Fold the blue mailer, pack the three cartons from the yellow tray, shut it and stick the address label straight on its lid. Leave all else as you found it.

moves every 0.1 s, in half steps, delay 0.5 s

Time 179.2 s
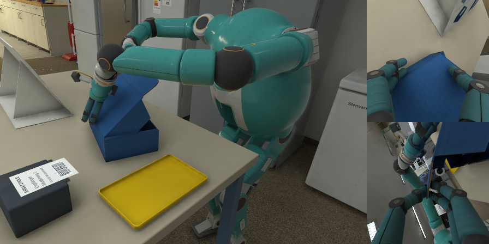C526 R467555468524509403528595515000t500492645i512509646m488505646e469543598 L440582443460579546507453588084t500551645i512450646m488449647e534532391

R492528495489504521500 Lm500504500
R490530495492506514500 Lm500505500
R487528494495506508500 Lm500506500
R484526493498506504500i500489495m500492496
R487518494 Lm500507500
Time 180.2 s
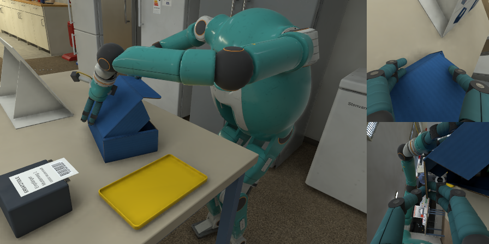C526 R468566468519494402484598491000t500491646i512505645m488507647e478568597 L439582442460579546507452588085t500551645i512450646m488447646e534532391

R480512486498500504500
R484510489 Lm500509500
Ri500496498m500485494 Lm500509500
Lm500509500
Lm500510500
L504506507498502497500t500499500
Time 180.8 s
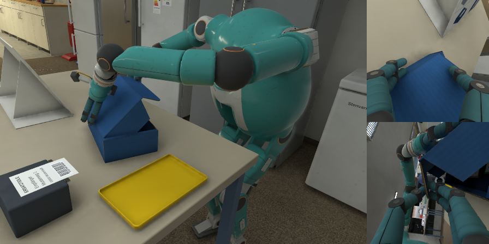C526 R467567467519494402483598490000t500491646i512504645m488508647e478569595 L439581442459579546507452588085t500551645i512450646m488448646e534532391

hold
L505504509
R492504495502502496500t500513494i500498499m500488495
R492508495505504490500t500505498i500499499m500496498 L506504506499500498500
R495510496510504482500t500499500i500501500m500501500 Lm500510501
R498512497513504476500t500499500i500503501m500502500 L504504507501500497500
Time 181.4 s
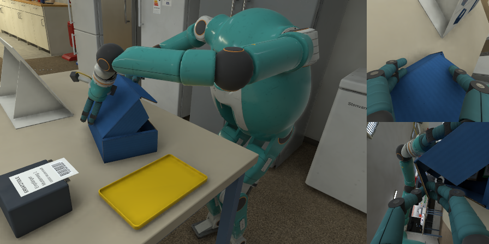C526 R466568466520493402482598490000t500491646i512504645m488509647e478570595 L439581442460579546507452588085t500552645i512450646m488449646e533532391

R498512497513504476500i500502501m500499500 Lm500511501
R501512497513502476500t500501499i500503500m500500499 L504502507502498499500
R502512499515502475500t500496499i500508500m500505499 Lt500498501
R502512499517502474500t500487498i500517501m500514498 L500502504t500499500m500509500
R502512499516502472500t500484498i500518501m500515499 Lt500501500
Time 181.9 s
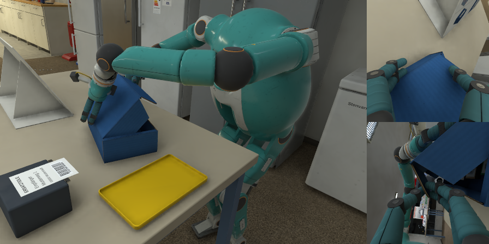C526 R466570466518497402493600496003t500487646i512504645m488512648e477567596 L439582442460579546507452587085t500552645i512450646m488449647e534532391

R500512500516502472500t500486498m500510500 Lt500501500m500507500
R501512502517500471500 Lm500506500
R498512501517500471500i500503500 Lm500505500
R498512501516502472500t500497500i500499500m500499500 L503500505
R498512501516502472500t500505500m500497499 L503500505499502498500m500504500
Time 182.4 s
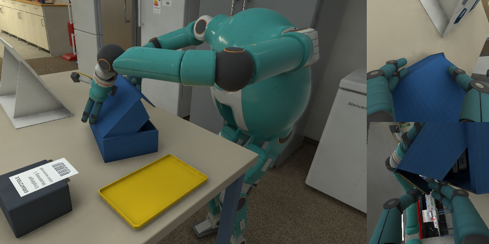C526 R467573466517506402517598509029t500474645i512519646m488522646e473559596 L439582442460579546506452587082t500550646i512450646m488453647e534532391

R500514500515502475500t500513499i500494498m500493498 Lm500504500
R498514501516502476500t500519497i500491497m500490497 L503502505497502499500m500503500
R498514501516502476500t500515497i500493498 L503502505498502501500
R497514499514502477500t500497502i500508502m500508502 L502500503498504501500m500503500
R495512499513502478500t500490504 L502502503497504499500m500503500
